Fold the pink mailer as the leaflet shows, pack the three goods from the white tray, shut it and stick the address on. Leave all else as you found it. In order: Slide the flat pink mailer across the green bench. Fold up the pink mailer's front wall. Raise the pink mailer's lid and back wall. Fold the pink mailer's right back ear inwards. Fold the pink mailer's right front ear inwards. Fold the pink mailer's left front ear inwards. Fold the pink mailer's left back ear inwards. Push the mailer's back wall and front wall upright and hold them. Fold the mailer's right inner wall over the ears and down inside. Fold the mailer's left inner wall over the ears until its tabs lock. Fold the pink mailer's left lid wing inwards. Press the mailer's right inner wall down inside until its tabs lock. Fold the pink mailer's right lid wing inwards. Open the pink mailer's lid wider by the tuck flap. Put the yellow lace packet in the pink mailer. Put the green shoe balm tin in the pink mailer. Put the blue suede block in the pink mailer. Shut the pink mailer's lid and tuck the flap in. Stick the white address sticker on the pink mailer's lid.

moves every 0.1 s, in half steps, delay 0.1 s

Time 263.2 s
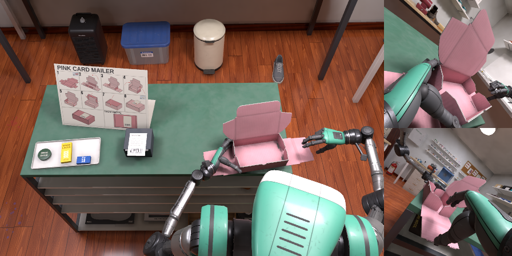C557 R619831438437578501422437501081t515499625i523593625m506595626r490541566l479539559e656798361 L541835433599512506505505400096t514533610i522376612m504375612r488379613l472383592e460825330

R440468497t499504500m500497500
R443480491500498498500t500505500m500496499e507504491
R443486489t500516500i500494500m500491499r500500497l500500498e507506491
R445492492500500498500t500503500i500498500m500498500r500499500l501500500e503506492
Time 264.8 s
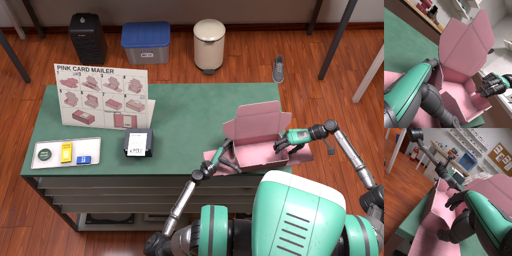C557 R589832434464593497407464494053t515514625i523582625m506582625r490540565l479539559e655798362 L541835433599512506505505400096t514533610i522376612m504375612r488379613l472383592e460825330

R496506502502500480500t500503500i500498500m500498500r499500500l501500500
R496508502502500480500t500509499i500494500m500493500r500500499l500500499
R494506501500500480500t500497501i500500501m500500501r500500502l500499502
R494510499501500476500t500503500i500497500m500498500r500500499l501500500
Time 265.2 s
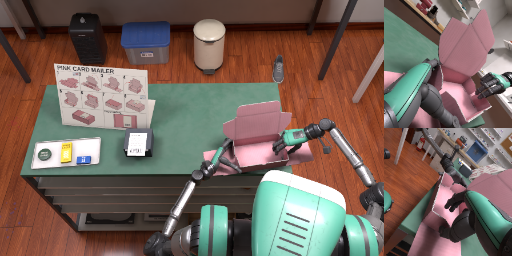C557 R589833435478598499403478494043t515521624i523578625m506578625r490540565l479539558e654795364 L541835433599512506505505400096t514533610i522376612m504375612r488379613l472383592e460825330

R494512501502500468500t500496500i500499500r500500501l500500501e494476517
R494514501502498462500i500497500m500498500
R494512501503498460500t500499500i500499500m500500501
R496510504504496466500t500500501m500501500
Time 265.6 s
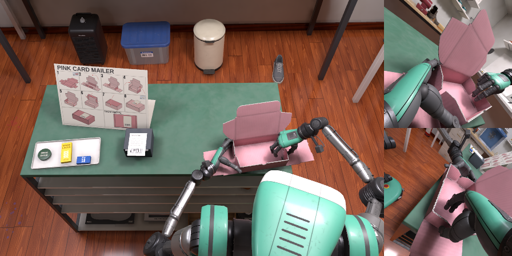C557 R588836434499600499400499493041t515520624i523575625m506576625r490540566l478539559e653791368 L541835433599512506505505400096t514533610i522376612m504375612r488379613l472383592e460825330

R499506508503492476500t500507499i500497499m500497499r500500499l501500499
R503504510502490482500t500502500i500497500m500496500r500500501l501500500
R503506510502488482500t500506499i500497500m500497500r500500499 Ll499499500
R501504508502490486500t501514497i499493499m500493498r500500498l500500498
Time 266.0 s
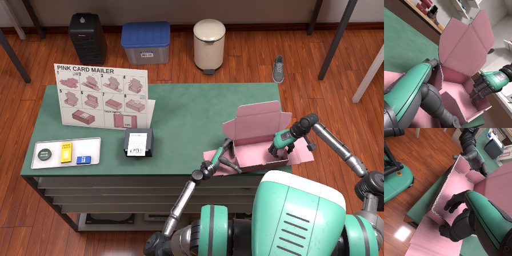C557 R588837435518598502402518489035t515524624i523573625m506574625r490540566l479539559e649788372 L541835433599512506505505400096t514533610i522376612m504375612r488379613l472383592e460825330

Rt500501500i500499500m500499500r499500500l500500501
Rt500507499i500495499m500495499r500500499l500500499
Rt499491502i501503501m500502501r500500501l500500501
hold
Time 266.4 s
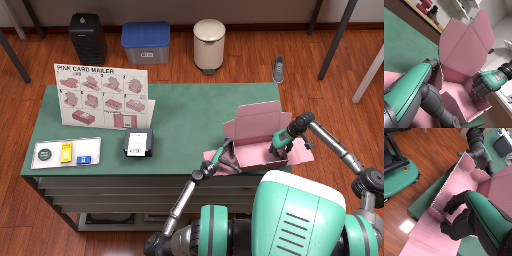C557 R589838436524597503404524485026t515529623i523569625m506570625r490540565l479539559e646787374 L541835433599512506505505400096t514533610i522376612m504375612r488379613l472383593e460825330

Rm500502501r500500501
hold
hold
hold
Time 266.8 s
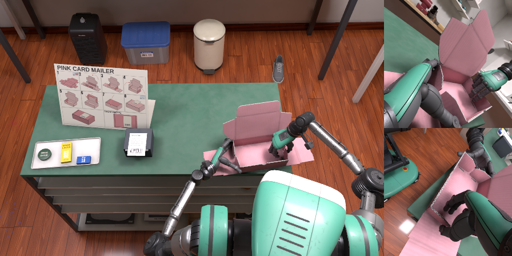C557 R589838436524597503404524485034t515523624i524571626m506571625r490540566l478539559e646787374 L541835433599512506505505400096t514533610i522376612m504375612r488379613l472383593e460825330

R500470502t500497500i500503500m500503500
R504438502500500502500t500498500i500502500m500502500
R513426506499500510500t500493500i500507500m500507500
R525438509498500520500t500488500i500511500m500511500
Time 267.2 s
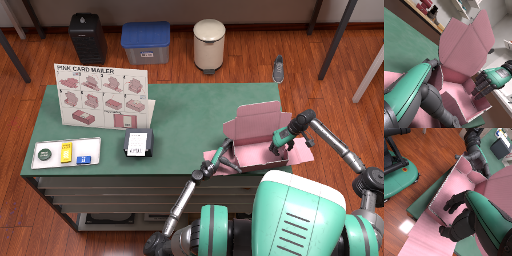C557 R589832436523597503404524485037t515521624i524573626m506573625r490540566l478539559e647785374 L541835433599512506505505400096t514533610i522376612m504375612r488379613l472383593e460825330

R537448512495500530500t500484500i500516500m500516500
R545458513494502536500t501500500i500499500m500499500
R557480511496506538500t501500500i500500499m500500499e535506474
R568500508498512536500t500496500i500503500m500503500
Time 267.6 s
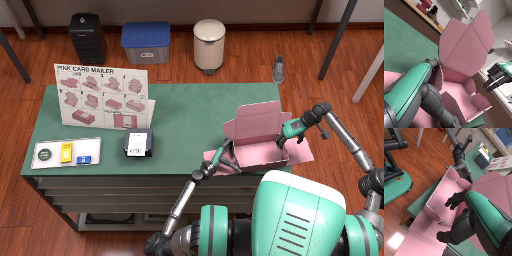C557 R595821438505600501401505485063t515508625i524586626m506586626r490540566l478539559e651784372 L541835433599512506505505400096t514533610i522376612m504375612r488379613l472383593e460825330

R576518505498516534500t500487500i500513500m500513500
R580530503500520532500t500483499i499513500m500517500
R582536501500522532500t500483499i500517499m500518500
R584536502502522532500t500487499i500513499
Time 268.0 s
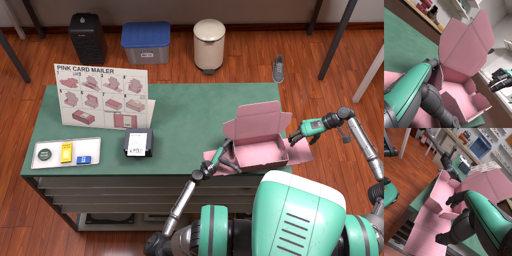C557 R608823439481598501402481495078t515500625i524593626m506594625r490540566l478539559e660788363 L541835433599512506505505400096t514533610i522376612m504375612r488379613l472383593e460825330

R583536499502522532500
R582538501501522530500
R582538501501522530500e511518473
R580538501501522530500e506516481
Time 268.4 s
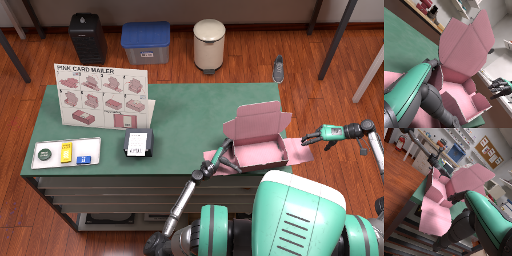C557 R625829439460591508409459509096t515488623i524606624m507606625r490540566l478539559e665794354 L541835433599512506505505400096t514533610i522376612m504375612r488379613l472383593e460825330

R575540498503524530500 Lt500498501
R563546497503524528500
R541564495505526525500
R519582492506530519500
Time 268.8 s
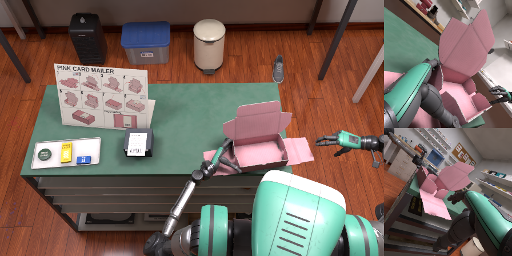C557 R639837439443580517423441522096t515488623i524606624m507606625r490540566l478539559e665798351 L541835433599513506505505400096t514533610i522376612m504375612r488379613l472383593e460825330

R505586491504530515500
R501576492505526511500
R497566494505520509500
R491558495504514504500
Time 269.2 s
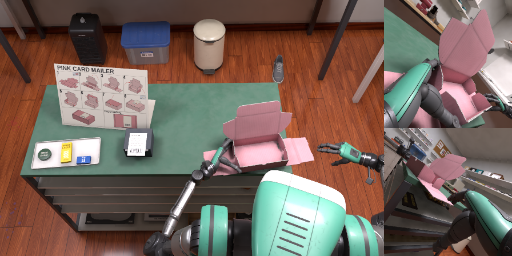C557 R642853437439573532436431534096t515488623i524606624m507606625r490540566l478539559e663807344 L541835433599512506505505400096t514533610i522376612m504375612r488379613l472383593e460825330

R474536497500502502500
R458512499500490500500
R452498501500482500500
R457494503500480500500
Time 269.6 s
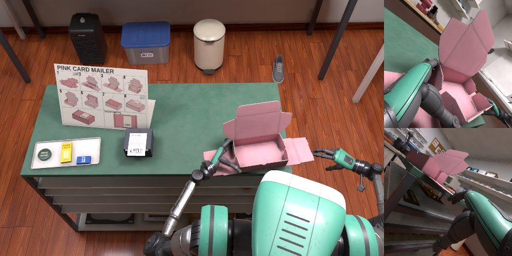C557 R637860436438571534438429535096t515488623i524606624m507606625r490540566l478539559e660811343 L541835433599512506505505400096t514533610i522376612m504375612r488379613l472383593e460825330

R473494503
hold
Rm501502499
hold
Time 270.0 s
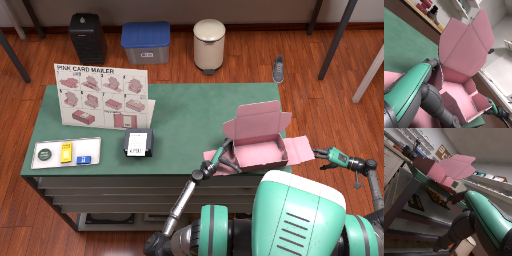C557 R631860436435571529436429529096t515488623i524606624m506605626r490540566l478539559e658811346 L541835434599512506505505400096t514533609i522376612m504375612r488379613l472383593e460825330

hold
R495478506500494500500m500502500
R491454507500486500500t500503501i500498501m500499500
R489440511500482498500t500504501i500496501m500497500
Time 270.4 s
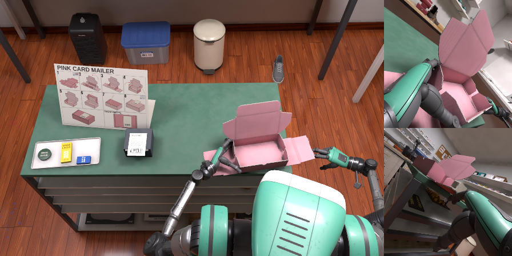C557 R631858436435570528436429528096t515487623i524606624m506606625r490540566l478539559e658811346 L541835433599512506505505400096t514533609i522376612m504375612r488379613l472383593e460825330

R487442511498480496500t500509503i500492503m500494501r500500498l501500499
R481440510498476496500t500520504i499487503m500489501r500500497l501500497
R477442509498474496500t500522503i499486501m500488500 Ll498498498
R471442511499474494500t501527502i499485500m500488499r500500497l501500497
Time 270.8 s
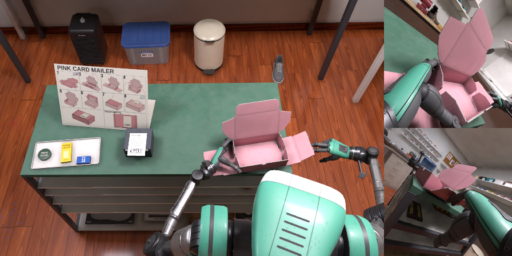C557 R628846438433572519431431519086t515497626i524598627m506598626r490540564l479539558e658806352 L541835434599512506505504400096t514533609i522374611m504375612r488379613l472383593e460825330

R467446510499474494500t501523499i500487499m500490499r500500497l501501498
R463448508499474492500t501519497i500489499m500491499l501501498
R457452507497476488500t501508496i500493499r500500497l500500498
R449452506498476484500t499489498i501498499m500494500r500500505l500499504 Lt501498502i500508504
